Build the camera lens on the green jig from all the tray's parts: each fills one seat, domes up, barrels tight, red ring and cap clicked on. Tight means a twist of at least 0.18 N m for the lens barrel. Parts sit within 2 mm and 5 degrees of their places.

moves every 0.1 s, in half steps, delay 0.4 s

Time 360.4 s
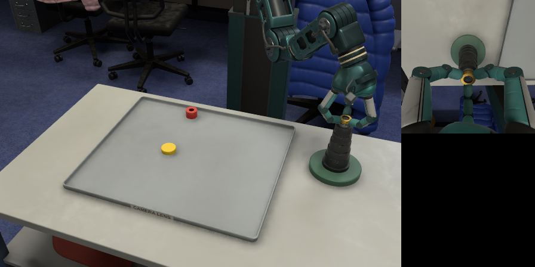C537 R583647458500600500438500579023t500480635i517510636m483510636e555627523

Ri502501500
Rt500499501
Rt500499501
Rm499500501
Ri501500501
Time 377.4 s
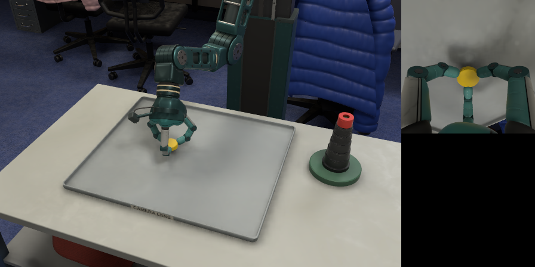C537 R477679479500600500514500599035t500474636i523513636m478513635e515641548

R594442480501476498500
R599448481501474498500
R600450479500474500500
R600454479500472500500
R602456480501472498500
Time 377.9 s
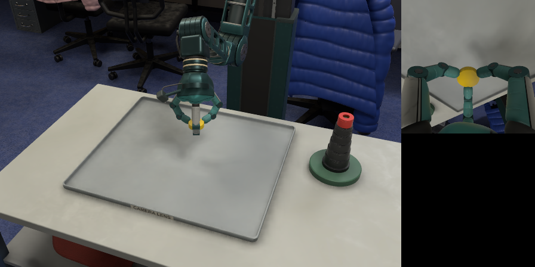C537 R494661475500600499499501600035t500474636i523513636m478513635e519640542

R603458479501472498500
R604460477501472498500
R606464478501472498500
R604468480501474498500
R606470478498474499500
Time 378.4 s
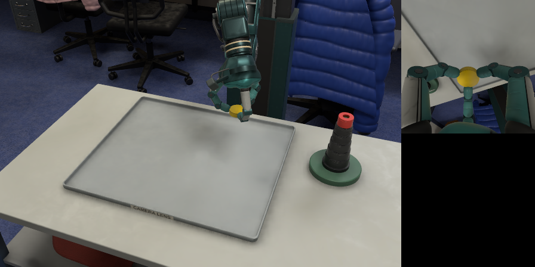C537 R522647470499600500473500596035t500474636i523513636m478513635e527636533

R606472478498474499500
R607474480498474499500
R608480478501476498500
R606490478501478498500
R600500479498480499500
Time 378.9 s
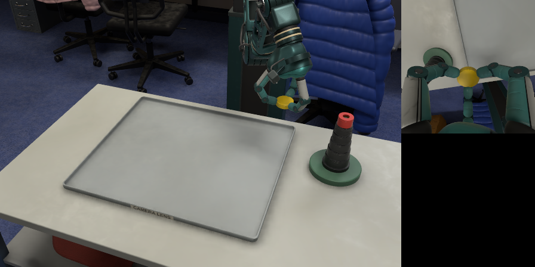C537 R550638464500600500451500587035t500474636i523513636m478513635e539630523

R572514485498484499500
R542524492498490499500
R515524497
R503518500
R497510500
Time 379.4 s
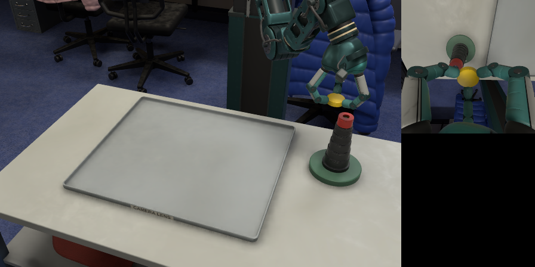C537 R578634459500600500433499574035t500474636i523513636m478513635e553622517

R499506502i489492493
Ri489492493
Ri489492493
Ri489492493
Ri489492493
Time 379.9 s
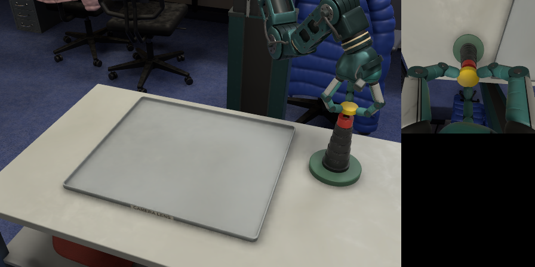C537 R583639458500600500430500571035t500474636i523513636m478513635e555623519

R498502499t500511494i486490491m513492492
R498510499t500516490i479486484m520488485
R499518502t500517489i478486483m521487484
R499522502i478485483m522487484
R500520500i478485483
R500516500i478485483
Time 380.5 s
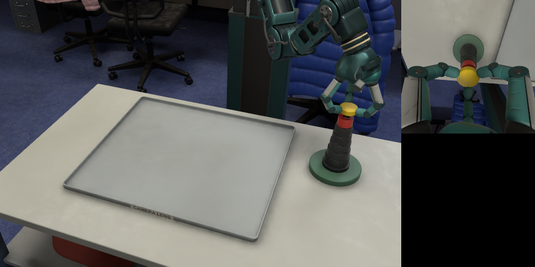C537 R583640458500600500430500571035t500474636i523513635m478513635e555624519

R500512500i478485483
R500510500i478485483
R500510500i478485483
R500512500i478485483
R500514500i478485483
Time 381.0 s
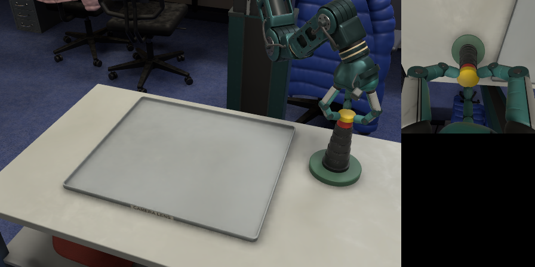C537 R583644458500600500430500572035t500474636i523513635m478513635e554626521

R500518500i478485483
R500522500i478485483
Ri478485483
Ri478485483
Ri478485483
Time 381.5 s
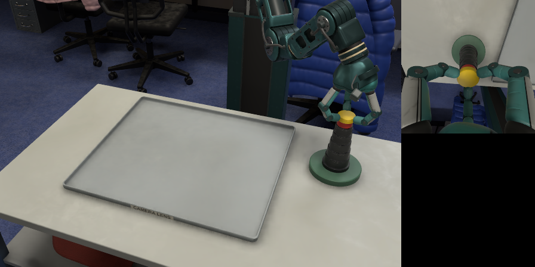C537 R583645458500600499430501572035t500474635i523513635m478513635e554626522

Ri478485483
hold
R500514500
R500506500
R500500500
R500494500
R500494500
R500494500m522487482
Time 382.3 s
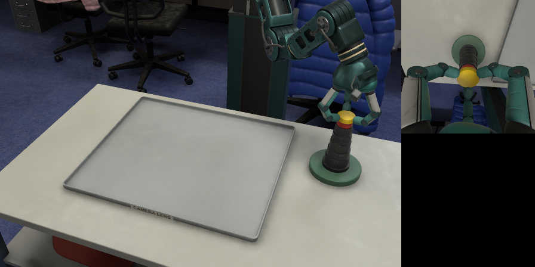C537 R583645458500600499430501572035t500474635i523513635m478513635e554627522

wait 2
R500496500
R500500500t500513492i482489487m518490487
Rt500505498i493496497m507496497
Rt500499500i500500501m500500501
Rt500498500i501501500m499501500
Rt500498500i501501500m498501500
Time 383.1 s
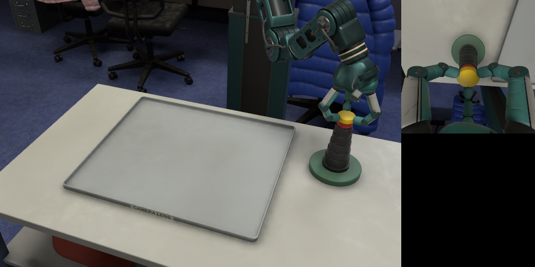C537 R583645458500600500430500572035t500474636i523513635m478513635e554626522

Rt500498499i502501499m498501499
Rt500496500i504502500m496502500
Ri504502500m496502500
hold
hold
R497496500t500498503i503501504m497502504
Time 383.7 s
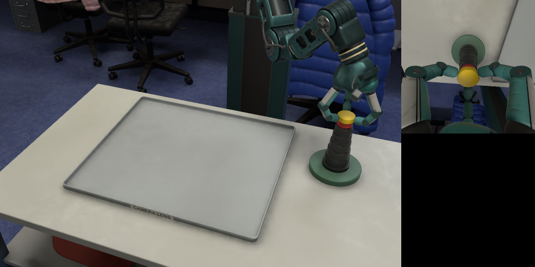C537 R583645458500600500430500572041t500471636i525514636m476514636e554626522

R488474499500502500500t500494509i507504512m493504512
R474450495500506500500t500489515i506504513m494504513
R446440488500514500500i506504510m494504510
R418444482500520500500t500495506
R400460478500522500500
R394478476502524501500
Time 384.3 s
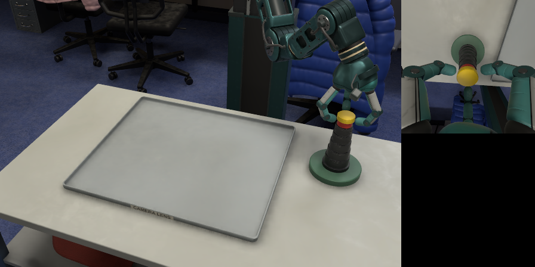C537 R582643458500600500430500572054t500466640i531518641m469518641e554626521

R393500478502524501500
R402516479500522500500
R428532485500516500500
R461538492500510500500
R484526498
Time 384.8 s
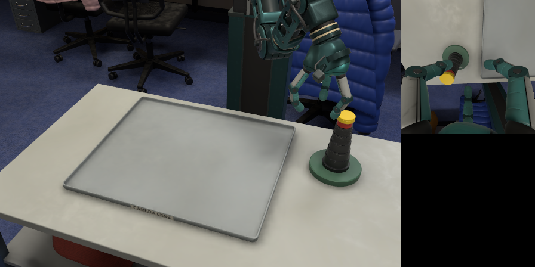C537 R562632453500600500443500582070t500457651i538522651m463522651e545621514

R496510499
R501500498499500502500
hold
hold
hold
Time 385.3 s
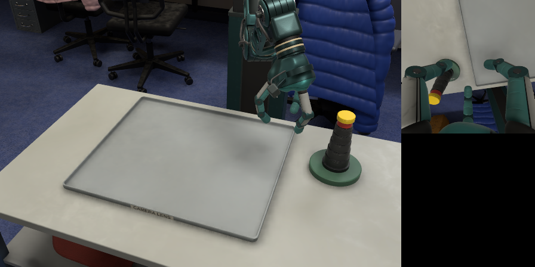C537 R546638450501600500454500589070t500457651i538522651m463522651e537623516

hold
hold
hold
hold
hold
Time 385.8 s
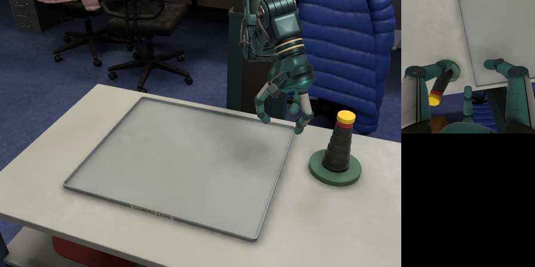C537 R546638450500600500454500589070t500457651i538522651m463522651e537623516

hold
hold
hold
hold
hold
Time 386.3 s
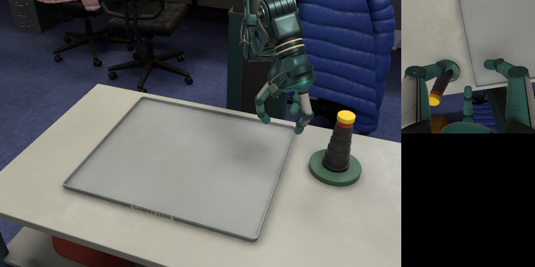C537 R546638450500600500454500589070t500457651i538522651m463522651e537623516

done
